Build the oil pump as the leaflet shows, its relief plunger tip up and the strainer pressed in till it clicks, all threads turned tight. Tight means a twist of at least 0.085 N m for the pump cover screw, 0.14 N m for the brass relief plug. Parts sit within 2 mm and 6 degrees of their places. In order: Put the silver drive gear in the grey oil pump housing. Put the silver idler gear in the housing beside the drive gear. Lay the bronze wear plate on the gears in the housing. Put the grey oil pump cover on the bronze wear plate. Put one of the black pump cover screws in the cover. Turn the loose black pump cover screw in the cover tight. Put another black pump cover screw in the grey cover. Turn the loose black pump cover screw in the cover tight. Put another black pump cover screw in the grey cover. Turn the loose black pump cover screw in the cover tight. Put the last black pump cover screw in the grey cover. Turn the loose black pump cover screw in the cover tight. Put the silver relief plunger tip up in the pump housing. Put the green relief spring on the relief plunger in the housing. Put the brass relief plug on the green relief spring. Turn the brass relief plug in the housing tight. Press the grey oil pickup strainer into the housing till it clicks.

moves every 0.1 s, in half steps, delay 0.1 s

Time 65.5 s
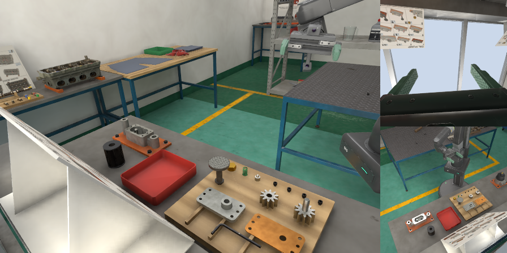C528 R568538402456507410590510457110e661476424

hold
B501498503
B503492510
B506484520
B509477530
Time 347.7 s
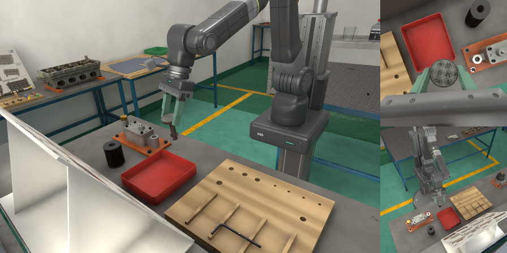C528 R475583415473594482446501584054e564485464

R437502569495520510500
R456508551497514510500
R471512536499510508500
R485516519500506506500
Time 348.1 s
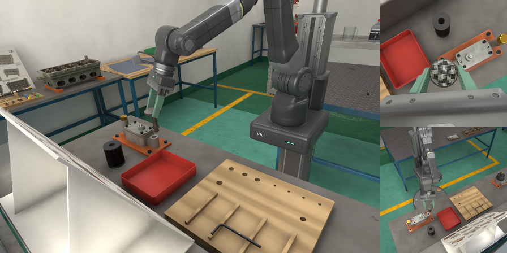C528 R460584431463591483460501592054e558486468

R494518506
hold
hold
R504498502
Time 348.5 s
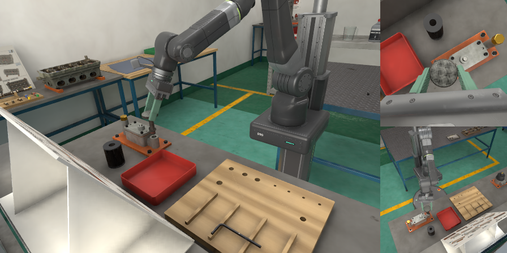C528 R458587432461591484462500592054e557487467

hold
hold
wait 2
R504498500
hold
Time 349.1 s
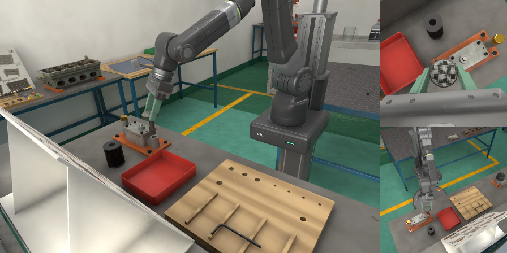C528 R459587432461591484462500592054e557487467

hold
R502496500
hold
R502500500
R502504500
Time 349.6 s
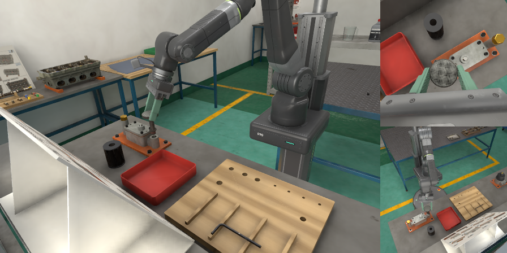C528 R459587432461591484462500592054e557487467

R502506500
R502506500
R502506500
R502506500
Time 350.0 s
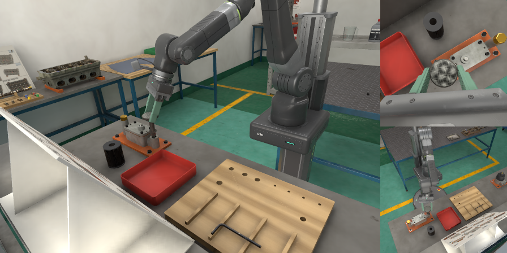C528 R459589432461591484462500592054e556487467

R502508502
R504508502
R504508502
R502508500
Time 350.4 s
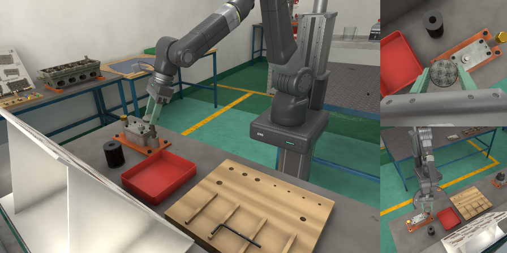C528 R459591432461591484462500592054e555488466

R502508500
R502508502
R502508502
R502508502
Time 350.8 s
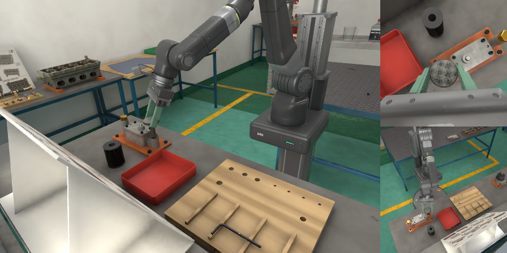C528 R459593432461591484462500592054e554488466

R504510500
R502514500
R502518500
R502520500
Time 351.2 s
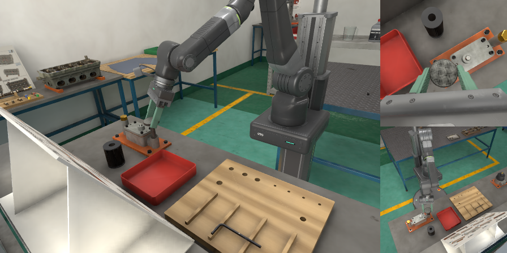C528 R459593432460590484461500592054e554488466

R502522500
hold
hold
R502514500
R502506500
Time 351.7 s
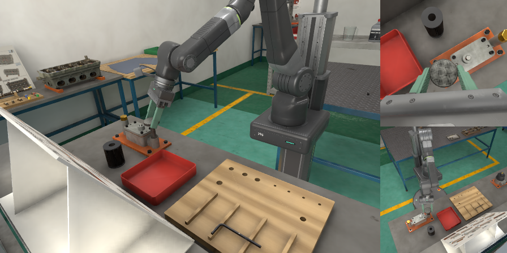C528 R459594432460590483461500592054e554488466

R502498500
R502492500
hold
hold
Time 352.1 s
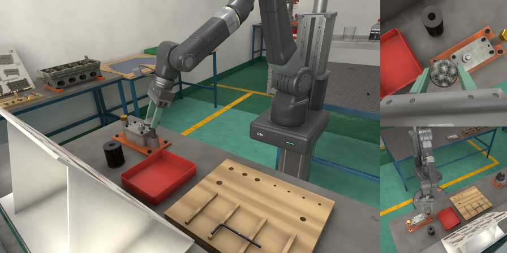C528 R459594432461591484461500592054e554489466

hold
R504498502
hold
R504498502500500500500
hold
R502498500
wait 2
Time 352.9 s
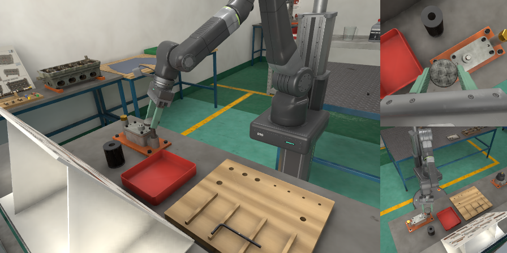C528 R459594432461591484461500592054e554488466

hold
R502498500500500500516
hold
hold
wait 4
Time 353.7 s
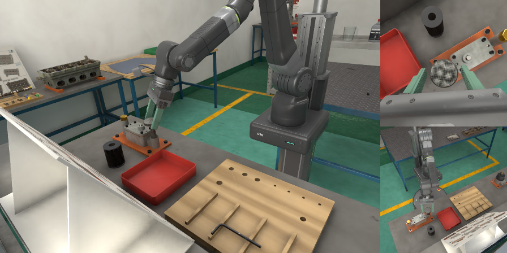C528 R459594432461591484461500592070e554488466

hold
R502480502
R502462502
R502446502
R504436502
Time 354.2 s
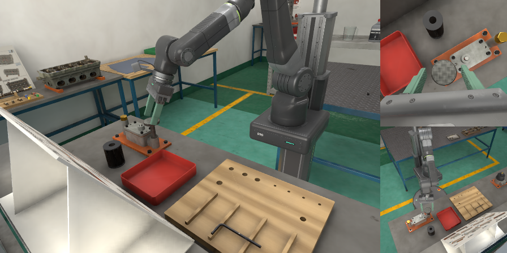C528 R459587432461591484462500592070e557487467

R514420505
R527408510
R541418517
R550442520500500498500
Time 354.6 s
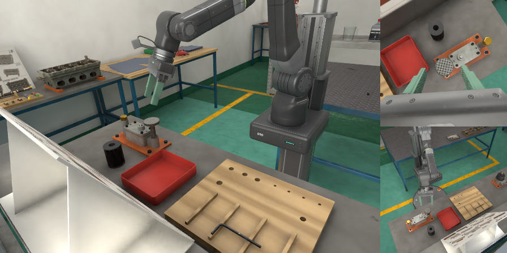C528 R464569434461591484462500592070e567482473

R548466518
R537482515502498498500
R525496510
R515504507
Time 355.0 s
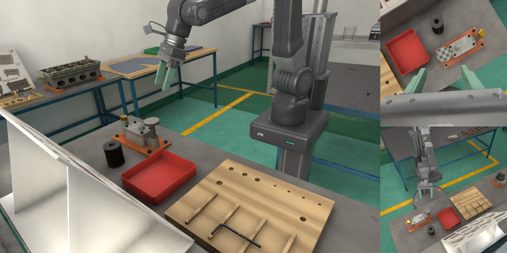C528 R471564437462591484461500592070e574479477

R506506504
hold
hold
hold
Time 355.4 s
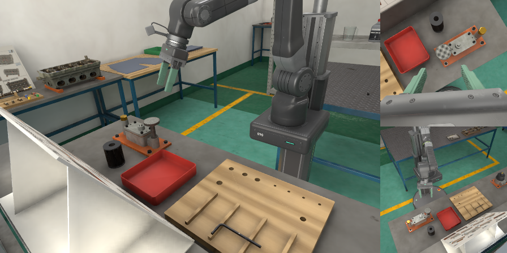C528 R472565438463591484461500592070e575479478

hold
hold
hold
hold
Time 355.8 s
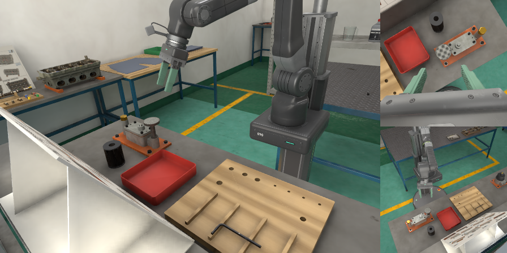C528 R472565438463591484461500592070e575479478

hold
hold
hold
hold
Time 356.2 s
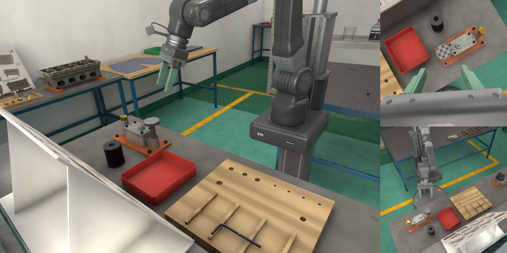C528 R472565438463591484461500592070e575479478

done
